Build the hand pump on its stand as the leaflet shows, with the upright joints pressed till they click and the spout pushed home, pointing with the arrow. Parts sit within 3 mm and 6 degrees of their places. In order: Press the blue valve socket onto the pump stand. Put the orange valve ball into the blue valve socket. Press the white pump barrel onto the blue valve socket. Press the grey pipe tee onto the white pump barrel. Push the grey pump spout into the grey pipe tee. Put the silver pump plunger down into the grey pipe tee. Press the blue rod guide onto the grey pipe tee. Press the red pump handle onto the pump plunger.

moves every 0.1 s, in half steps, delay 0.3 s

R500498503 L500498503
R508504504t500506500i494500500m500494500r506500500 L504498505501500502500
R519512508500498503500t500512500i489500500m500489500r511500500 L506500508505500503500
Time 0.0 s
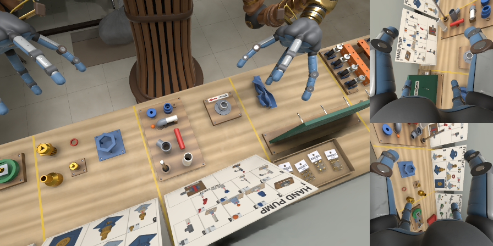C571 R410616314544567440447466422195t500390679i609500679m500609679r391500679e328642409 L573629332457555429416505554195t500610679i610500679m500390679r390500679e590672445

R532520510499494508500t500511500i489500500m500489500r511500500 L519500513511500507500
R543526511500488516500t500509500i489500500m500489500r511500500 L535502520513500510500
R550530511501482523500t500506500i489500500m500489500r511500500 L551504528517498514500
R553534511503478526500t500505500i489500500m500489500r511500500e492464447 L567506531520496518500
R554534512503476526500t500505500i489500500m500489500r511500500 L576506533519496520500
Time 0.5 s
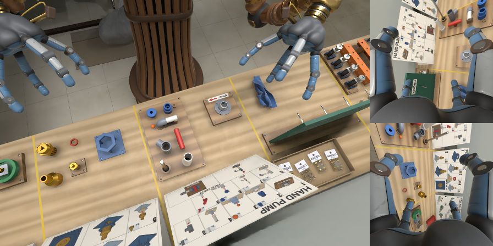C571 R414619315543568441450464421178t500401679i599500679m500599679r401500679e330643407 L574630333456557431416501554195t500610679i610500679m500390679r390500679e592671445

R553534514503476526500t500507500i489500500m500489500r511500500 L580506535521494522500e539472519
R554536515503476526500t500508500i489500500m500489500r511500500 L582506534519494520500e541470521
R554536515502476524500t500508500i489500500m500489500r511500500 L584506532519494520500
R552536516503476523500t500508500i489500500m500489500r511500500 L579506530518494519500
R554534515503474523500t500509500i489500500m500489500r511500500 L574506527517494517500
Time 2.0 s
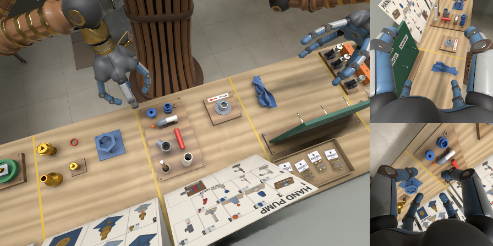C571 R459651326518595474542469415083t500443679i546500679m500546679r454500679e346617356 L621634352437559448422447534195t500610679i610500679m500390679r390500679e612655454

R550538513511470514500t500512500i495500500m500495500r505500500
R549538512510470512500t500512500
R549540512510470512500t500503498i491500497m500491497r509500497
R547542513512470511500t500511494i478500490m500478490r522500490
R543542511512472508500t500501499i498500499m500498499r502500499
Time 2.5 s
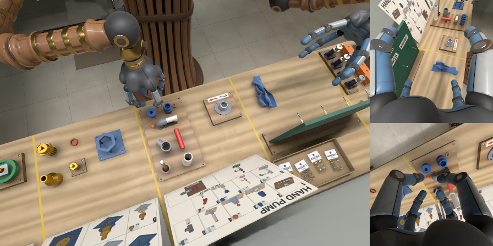C571 R473663330509599488568485429049t500463679i533500679m500533679r467500679e363611342 L621634352438559448422447534195t500610679i610500679m500390679r390500679e612655454

R536542509509476508500t500509498i492500496m500492496r508500496
R528536508507484505500t500514495i487500492m500487492r513500492e541504487
R516528507504492502500t500498503i509500504m500509504r491500504
R505516503
R501506502
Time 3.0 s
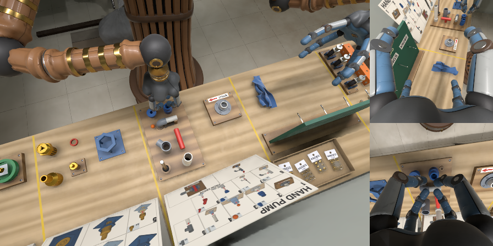C571 R485675333500600499585499448026t500474676i520500674m500520674r480500674e380612334 L621634352438559448422447534195t500610679i610500679m500390679r390500679e612655454

R498500501499500498500
hold
hold
hold
hold
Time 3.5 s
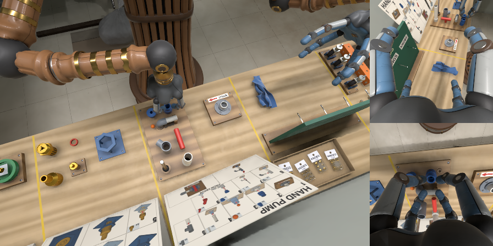C571 R487678333500600500587500450040t500470679i530500678m500530678r470500678e383613334 L621634352438559448422447534195t500610679i610500679m500390679r390500679e612655454

R497496503 L495496504
hold
R497498503
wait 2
R497512503
R497526503
R497538503
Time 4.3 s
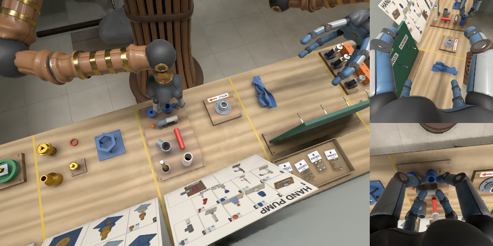C571 R487678333500600500586500450041t500470679i530500679m500530679r470500679e383613334 L620634353438559448422447534195t500610679i610500679m500390679r390500679e612655454

R497544503
R497538503
R498526501
R498512501
hold
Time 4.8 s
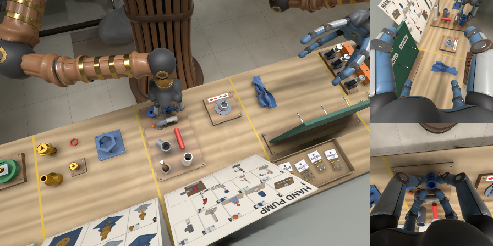C571 R487687334500600500586500450041t500470679i530500679m500530679r470500679e382617336 L620634352438559448422447534195t500610679i610500679m500390679r390500679e612655454

hold
Rt500503500i498500500m500498500r502500500
Rt500506500i496500500m500496500r504500500
Ri495500500
Rt500506500i495500500m500495500r505500500
Rt500506500i495500500m500495500r505500500
Rt500506500i495500500m500495500r505500500
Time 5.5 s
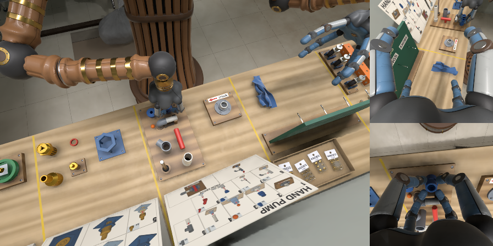C571 R487690334500600500586500450037t500472679i529500679m500529679r471500679e382619336 L620634353438559448422447534195t500610679i610500679m500390679r390500679e612655454

Rt500500499i499500500m500500499r502500500
Rt500512493i484500491m500483491r516500491
Rt500523486i469500480m500468480r531500480
Rt500531479i459500469m500458469r541500469
Rt500530480i460500470m500459470r539500471
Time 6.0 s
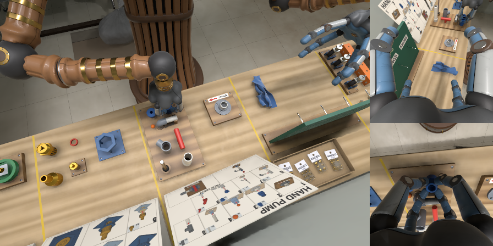C571 R487689334500600500586500450028t500477680i524500680m500525680r476500680e382619336 L620634353438559448422447534195t500610679i610500679m500390679r390500679e612655454

Ri460500471
Rm499459471r538499472
hold
hold
R500486503e505488493
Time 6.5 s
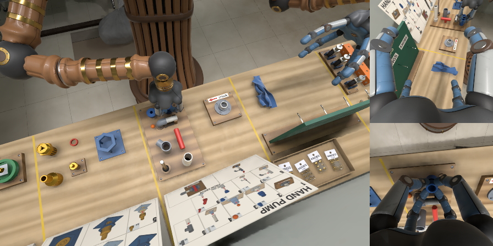C571 R487690334500600500586500450024t500480678i522500678m501524678r478501677e382619336 L620634353438559448422447534195t500610679i610500679m500390679r390500679e612655454

R504470502
R524464504500498500500
R549466506
R573470507500496500500
R589472507500494500500e593482475
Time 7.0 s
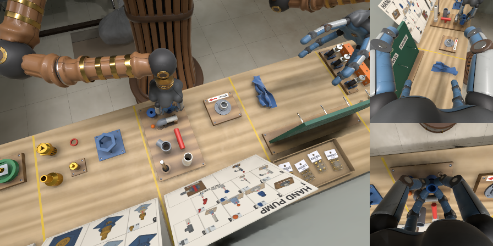C571 R487687333500600500586500450024t500480678i522500678m500524678r478501677e383617335 L620634352438559448422447534195t500610679i610500679m500390679r390500679e612655454

R597476508500494500500e600480477
R600478508499494498500e603482483
R600482508499494498500e602486491
R599484507499494498500e601484497
R600488508499494498500e601486503
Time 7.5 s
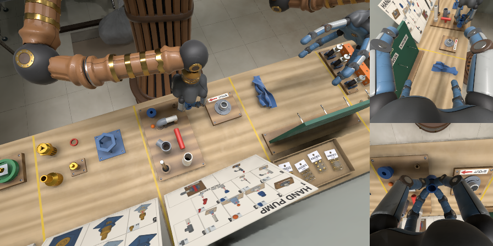C571 R511678335499600501589501454024t500480678i522500678m500524678r478501677e404613329 L621634352438559448422447534195t500610679i610500679m500390679r390500679e612655454

R599492507497494497500e597490508
R589498507e587490511
R572502506499496498500e573492513
R547508503e549500512
R524514501e526506510
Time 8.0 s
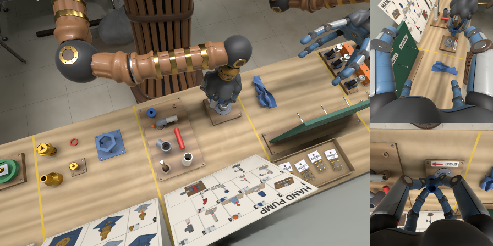C571 R539676337499600500591501459024t500480678i522500678m500524678r478501677e433609329 L621634352438559448422447534195t500610679i610500679m500390679r390500679e612655454

R507510502e507506505
Re501502502
hold
hold
R498500501500500497500
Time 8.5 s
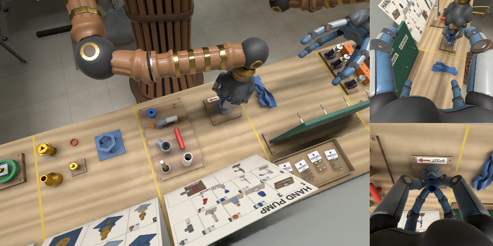C571 R548678338499600500592501460024t500480678i522500678m500524678r478501677e444608332 L620634352438559448422447534195t500610679i610500679m500390679r390500679e612655454

R497500503
R494500502500500497500t500528481i461501471r538498472
R495504504500500497500
R497508503
R498510501
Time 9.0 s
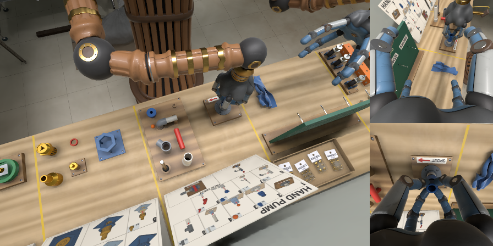C571 R548678337501600500592499460024t500480678i522500678m500524678r478501677e443608331 L620634353438559448422447534195t500610679i610500679m500390679r390500679e612655454

R498508501
R498508501
R498508501
R497508503
R498510501
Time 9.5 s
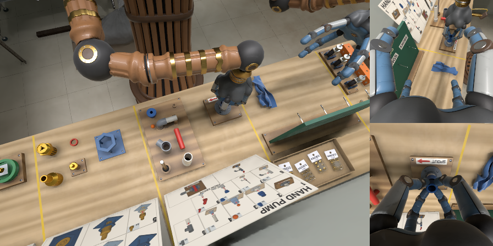C571 R548681338502600500592499460024t500480678i522500678m500524678r478500677e442610332 L620634353438559448422447534195t500610679i610500679m500390679r390500679e612655454

R498510501
R498508501
R498508501
R498510501
R498510501
